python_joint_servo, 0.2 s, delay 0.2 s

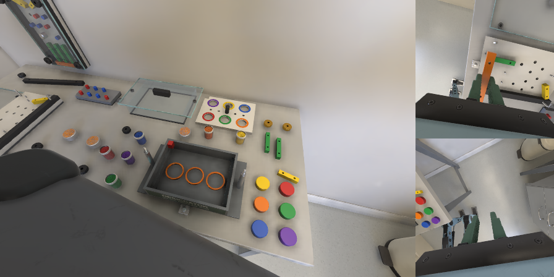R joints 134 80 -78 128 106 -107 51, 372 -366 182, 0 0 -100, 0 -100 0, 26. L joints 132 117 -90 85 -95 97 67, 198 750 80, 0 0 -100, 99 16 0, 15. Torso joints 318. Base. Camera 209 30 429, 55 24 -80, 40 -91 0
right.servo_j([2.334, 1.390, -1.355, 2.230, 1.849, -1.861, 0.884])
right.gripper.move(0.026)
left.servo_j([2.300, 2.044, -1.574, 1.486, -1.652, 1.693, 1.165])
left.gripper.move(0.015)
torso.move(0.318)
base.move(0.000, 0.000, 0.000)

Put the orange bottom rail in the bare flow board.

right.servo_j([2.343, 1.387, -1.348, 2.227, 1.857, -1.870, 0.887])
left.servo_j([2.291, 2.063, -1.642, 1.467, -1.645, 1.613, 1.140])
left.gripper.move(0.009)
torso.move(0.314)
